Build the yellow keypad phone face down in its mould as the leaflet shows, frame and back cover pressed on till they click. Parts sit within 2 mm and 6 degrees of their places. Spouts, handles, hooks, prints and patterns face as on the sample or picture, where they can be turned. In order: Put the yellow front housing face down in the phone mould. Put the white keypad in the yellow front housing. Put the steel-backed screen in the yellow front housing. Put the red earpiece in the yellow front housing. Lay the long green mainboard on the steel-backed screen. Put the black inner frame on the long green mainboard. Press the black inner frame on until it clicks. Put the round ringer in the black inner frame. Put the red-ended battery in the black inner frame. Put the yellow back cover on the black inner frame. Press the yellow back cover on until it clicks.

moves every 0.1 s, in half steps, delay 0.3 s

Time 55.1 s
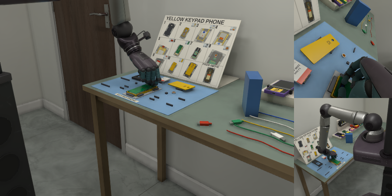C522 R499588498505600502570499428001t518534606i519556608m507545564r490541558l478541552e469452492

Rt500501500i500499500
R500500497t500499500i500501500r500499500
Rt500497501i500503500r500499500
Rt500497500
Rt500499500i500503500m500499504r500500502l500498502
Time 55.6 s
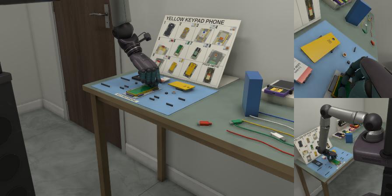C522 R499589498504600501570498428001t518534607i519557609m507545564r490542558l478541552e470453492

Rm500499507r500499506l500498505
Rt500501500m500499507
Rm500500505r500500504l501500503
Rr500500502l501500502
Rm499500502r500500502
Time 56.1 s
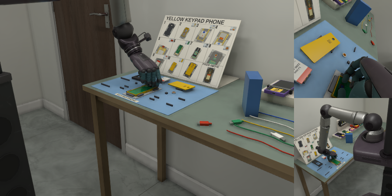C522 R499589498504600501570498428004t518533607i519560608m507543570r490540562l478539555e470453492

Rr500500502l500500502
Rm500500501
R500496500
R500492500
R498482501
R498472504
R497468520t499489500i498512499
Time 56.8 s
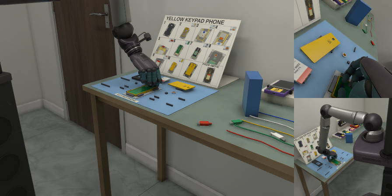C522 R499588498504600501570498428004t518533607i519561608m506543574r490540566l478539559e470453492

R496472541502500499500t498481503i497519502
R491484567t498484502
R490494591504500499500t499491501
R486504609t499497500
R485508618
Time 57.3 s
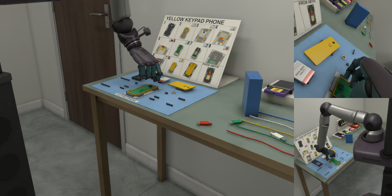C522 R498583504504600502570498428028t516517609i516577610m506543574r490540566l478539559e469450492

R485510615503498500500
R486508604504498499500
R489508584
R491504560
R495502536502500499500
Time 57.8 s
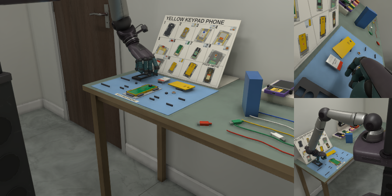C522 R496585525504600503570499429032t515514609i516579610m506543574r490540566l478539559e465457495

hold
hold
hold
hold
R502510499e491512505
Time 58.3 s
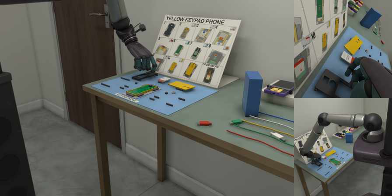C522 R494586536505600505570500429032t515514609i516579610m506543574r490540566l478539559e461465498

R502520499
R502526499
R502522499
R500518497
R500514497
hold
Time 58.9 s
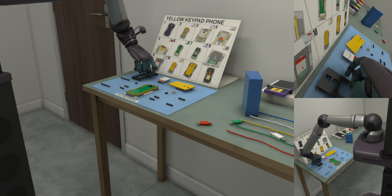C522 R494589536505600505570500429032t515514609i516579610m506543574r490540566l478539559e460467498

hold
hold
Rt501505497i500496497
hold
Rt501504498i501496498
Rt500499501i500500501m500500499r500500499
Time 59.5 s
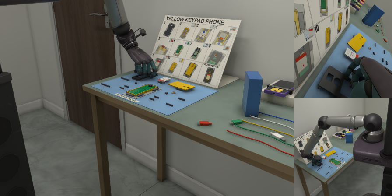C522 R495591536505600505570500429031t515515608i516578609m506543574r490540566l478539559e459470498

Rt499499501m500500498r500500498l501500499
Rm500500497l501501498
Rt500502499i501497498r500501498
Rm500500498
Ri500498498l500500499
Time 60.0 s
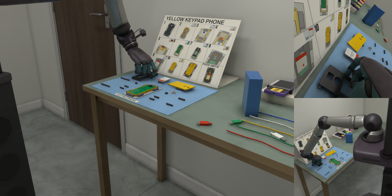C522 R495591536505600505570500429029t516516608i516578609m506543572r490540564l479539558e460470498

Rr500500499
hold
R499492498
R499482498
R500464497
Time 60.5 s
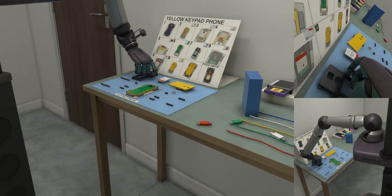C522 R495591536505600505570500429028t516517607i516578607m506543570r490541563l479540557e460470498

R501450492
R500448477
R497456454
R496474422500502503500
R495486398
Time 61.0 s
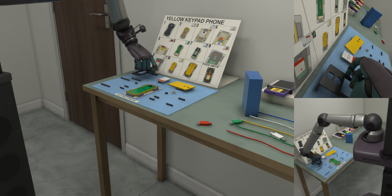C522 R494584535505600505570500429028t516517607i516578607m506543570r490541563l479540557e461463498

R493494379
R491498370500500503500e517446482
R492498368500500503500
R492500372
R493506389500502503500
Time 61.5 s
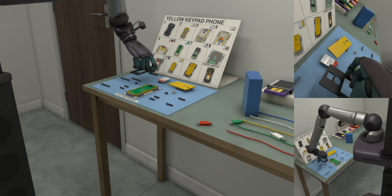C522 R493581515504600505570501428028t516517607i516578607m506543570r490541563l479540557e466450494

R494516414
R496528442
R498536468
R499534486
R499524496
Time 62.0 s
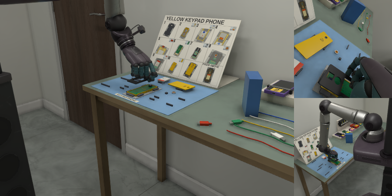C522 R492583495503600505569502428028t516517607i516578607m506543570r490541563l479540557e467445492

R499514498
hold
hold
hold
R499498498498498501500
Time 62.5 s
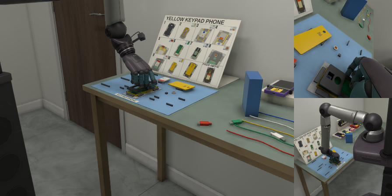C522 R492588493502600505569502428028t516517607i516578607m506543570r490541563l479540557e468450493

R499500498
hold
Ri500499500
Rt500501500
R499498498t500499500i500501501
Rt500498501i500502503
hold
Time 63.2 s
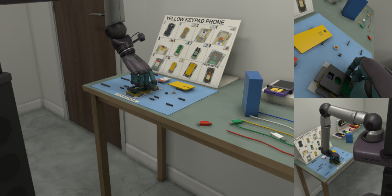C522 R492589493502600504570502428028t516517607i516578607m506543570r490541563l479540557e468450493

hold
Rt500499501i500499499m500500502r500500502l500500501
R500498497m500500503l500500502
R500496497r500500502
R500490497m500500502r500500502
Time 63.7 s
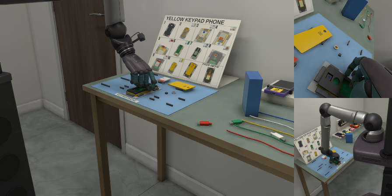C522 R492589493502600504570502428031t516515608i516580610m506543571r490541563l479540557e468450493

R499486498t500504498i500495499l500499501
R500484500t500504500i500499500
R500488500t500501500m500500499r500500499l500500499
R500494497498500501500t501502499i501494499m500500501r500499500l501500500
R498498494497500502500t500502500i500501500m500500501
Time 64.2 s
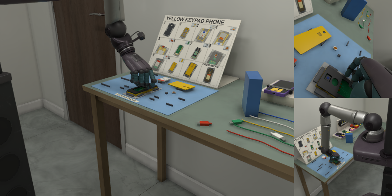C522 R492587492502600504570502429028t516516608i516576609m506543574r490541566l478539559e468449492

R498500494496500501500t500501499i500499499m500500499r500500499l501500500
R497500492496500501500t500504499i500495499m500501500r500501500l500500501
R497500492496500501500i501494499
R496500495497500502500t501504499m500500501r500500501
R498500497497500502500
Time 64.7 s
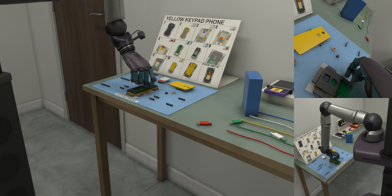C522 R492586492501600502570501428025t516519607i516575608m506543574r490540565l479539559e469448492

Ri500499500
R500500497t500499500
Ri500498500m500500498r500500499l500500499
Rt500501500i500499500m499500500r499500500
Ri500499500m500500499r500500499
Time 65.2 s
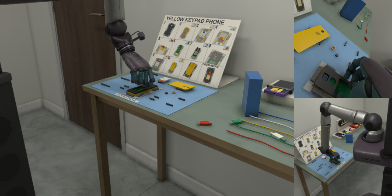C522 R491587491500600500570500428018t517523606i517569608m506544574r490540566l479539560e469449492

R499502498i500501500m500500501r500500501
R500506497l500500501
R500510497500502500500
R500514497500504500500
R499518498
R499520498
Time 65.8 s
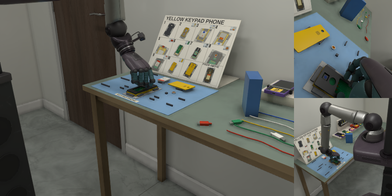C522 R491587491500600500570500428017t517525606i517569608m506544574r490540566l478539560e469449492

R499524498500502500500
R499530498
R499530498t500503501i500498501m500500499r500500498l501500499
Rt501506500i501494500m500500497r500500497l501500497
R498520497t502510499i502489499r500500497
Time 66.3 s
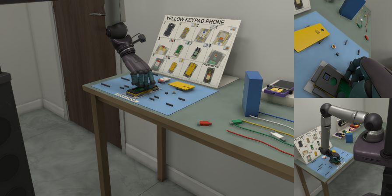C522 R491589491501600500568500427016t516525605i517570606m506544574r490540567l478539560e469451492

R499504496t502512499i502488498m500500497r500500497l501500497
R498490497t502510500i501492499m500500497r500500497
R496478501t501503501i500497501m500500497r500500497l501500498e494480502
R499474498t500488504i498510505m500499503r500500502l500500502
Rt499488503m500500505
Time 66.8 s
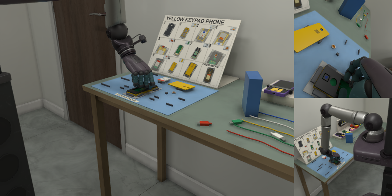C522 R491589491500600500568500427001t517536603i519559603m506544570r490540562l479539556e470452491

hold
Rr500500502l500500502
hold
Rr500500502
hold
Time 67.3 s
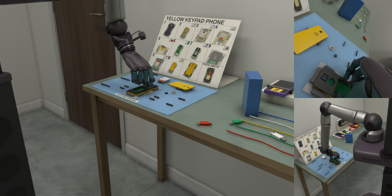C522 R491586491500600500568500427016t517525606i517569608m506544574r490540565l479539559e469448492

R499496498
R500494497
R505490496
R514486495502502499500t501505500i501495500
R533488490503506498500
R555492486505508496500i500495500
R584500478505512496500t500502500
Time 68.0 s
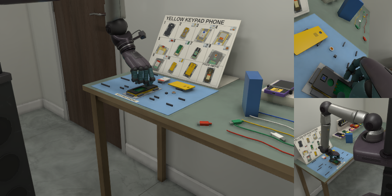C522 R492585491500600500568500427015t517526606i517568608m506544574r490540566l479539559e469447491

R603506474506512495500
R606510471506512495500t499498500i500498499
R598510473505512494500t500503498i501494497m500500498r500501498l500500499
R575506480504510495500t500500499i500498499m500500501r499500500l500500501
R552504485502508496500t501504499i501497499m500500499r500500498l500500499
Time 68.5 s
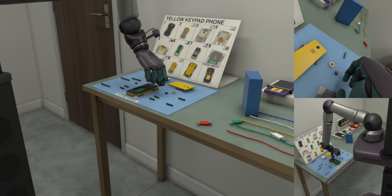C522 R508585487503600503562501422008t517530606i518563608m506544574r490540566l479539559e477448484

R527502492t500499501i499503501m500500501r500500501l500500501
Ri499503501
hold
hold
hold
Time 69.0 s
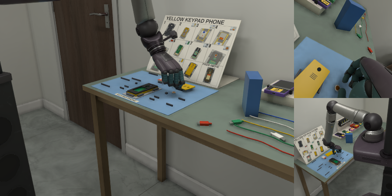C522 R519586484505600505558501419006t518531606i518562607m506543574r490540566l479539560e482451480

R500510500
R500522500
R499528498
R499524498
R499516498502502499500
R500510500
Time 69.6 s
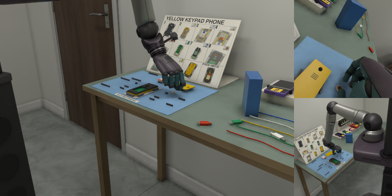C522 R519589484506600504558500419007t518531606i518563607m506543574r490540566l479539560e482454480

hold
R499502498500500500500
hold
Rt500505500i501495500
hold
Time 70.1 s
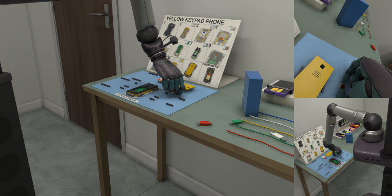C522 R520591485506600505557501418007t518531606i518563607m506543574r490540566l479539560e482456480

Ri500495500
Rt500499500i499500500
Ri500499499m500500499r500500499l500500499
Rt500499499m500500498r500500498l500500498
Rt500500499i500498500m500500497r500500497
Rl501501498
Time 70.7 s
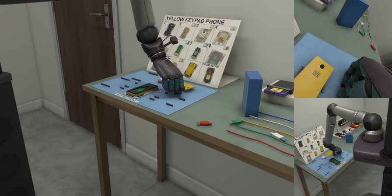C522 R519591484506600505558500418003t517534606i518559608m506543574r490540566l479539560e482456480

Rt500501500i500501500m500500502r500500502l501500501
Ri500499499m500500502r500500501l500500501
Rm499500500l500500499
R499496498t500501500m500500498r500500498
R499488498
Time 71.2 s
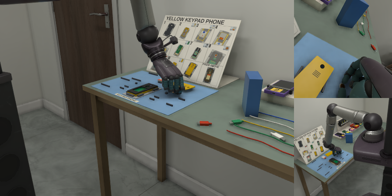C522 R519591484506600505558500418003t517533606i518559608m506543572r490540564l479539558e482456480

R497478500e495480504
R496464501m500500499r500501499e492468506
R484460505502496499500
R464460515500492497500
R434472526502486496500
